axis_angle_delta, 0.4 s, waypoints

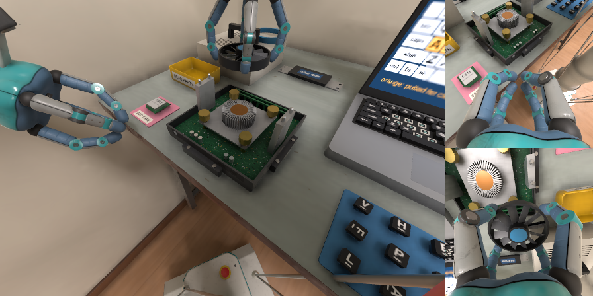R 425 -177 952, 0 1 -100, 91 -41 0, 83, tips 0 -49 123, 48 0 123, 0 48 123, -48 0 123. L 370 53 904, -23 -79 -57, -79 -19 58, 14, tips 0 13 123, 13 0 123, 0 -14 123, -13 0 123. Base. Head -21 50. Camera 148 -28 1065, 60 -23 -77, -36 -93 0

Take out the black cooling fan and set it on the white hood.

right position: 7.8 -4.1 -0.5; rotation: -0.03 -0.06 1.00 6.9; gripper: 6.8; thumb: 0.0 4.0 -1.3; index: -5.8 0.1 -3.0; middle: 0.0 -5.7 -3.0; ring: 5.9 0.1 -3.1
left position: -0.2 0.5 0.3; rotation: 0.96 -0.13 -0.23 0.3; gripper: 1.4; thumb: 0.0 0.0 0.0; index: 0.1 0.0 0.0; middle: 0.0 0.0 0.0; ring: 0.0 0.0 0.0
base: 0.0 0.0 0.0
head: 0.1 -0.2
